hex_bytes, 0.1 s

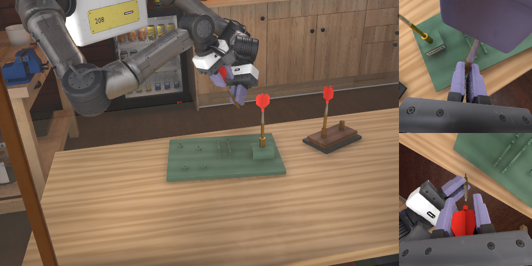R 44 408 1126, 39 90 18, -68 41 -60, 26. L 85 488 1155, -21 70 -69, -83 25 50, 7. Base. Camera 620, -3 46 89, 100 6 0

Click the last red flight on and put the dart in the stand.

8008028348027FA7F3C1C800800800800800800FF0800800800
